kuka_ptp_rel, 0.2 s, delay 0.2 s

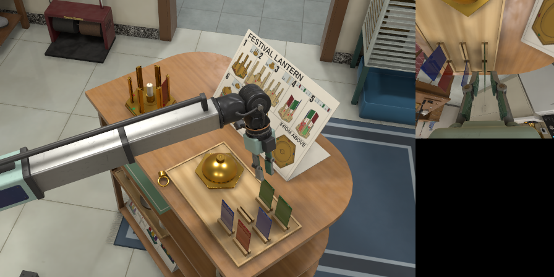R joints 62 98 212 212 -19 -91 71, 411 -826 967, -24 -24 -94, 72 -70 0, 24. Torso joints 574. Camera -423 -776 2028, 66 9 -75, 16 -99 2

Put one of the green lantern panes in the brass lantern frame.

; hold
